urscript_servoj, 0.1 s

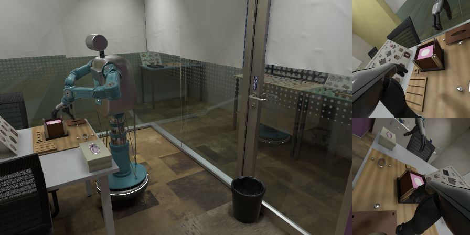R joints 59 61 -79 136 46 -53 28, 350 -137 902, -2 1 -100, 61 79 -1, 70, tips 15 4 124, 21 89 126, 4 89 125. L joints 53 74 -58 125 73 -51 3, 419 251 950, 0 0 -100, -70 71 0, 96, tips 15 29 113, 22 -122 114, 4 -123 115. Torso joints 326. Base. Camera 530 2005 1517, -45 -82 -34, -87 49 -2
servoj([1.0284, 1.0572, -1.3862, 2.3685, 0.8055, -0.9315, 0.4831]) # right
rq_move(68) # right
set_thumb([0.015, 0.004, 0.124]) # right
set_index([0.021, 0.089, 0.126]) # right
set_middle([0.004, 0.089, 0.125]) # right
servoj([0.9188, 1.2891, -1.0062, 2.1741, 1.2790, -0.8884, 0.0545]) # left
rq_move(0) # left
set_thumb([0.015, 0.029, 0.113]) # left
set_index([0.022, -0.122, 0.114]) # left
set_middle([0.004, -0.123, 0.115]) # left
set_torso([0.326])
set_base([0.000, 0.000, 0.0000])

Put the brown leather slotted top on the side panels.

servoj([1.0790, 1.2044, -1.4619, 2.3235, 1.1255, -0.7501, -0.0323]) # right
rq_move(69) # right
set_thumb([0.015, 0.005, 0.124]) # right
set_index([0.021, 0.090, 0.126]) # right
servoj([0.9195, 1.2886, -1.0062, 2.1744, 1.2779, -0.8901, 0.0555]) # left
set_index([0.021, -0.123, 0.114]) # left
